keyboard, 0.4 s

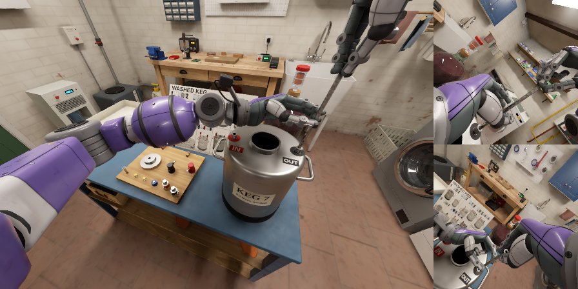R 208 64 256, 0 100 0, 15 0 99, 0, tips 15 38 124, 25 50 126, 6 52 125, -10 41 60. L 203 165 260, 76 3 -65, -65 0 -76, 23, tips 15 -28 125, 24 -66 126, 6 -66 125, -11 -41 63. Base. Head 18 43. Camera 522, 0 68 74, 100 0 0

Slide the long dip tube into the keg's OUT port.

L> a15 r3 w12 ring 0 1 1
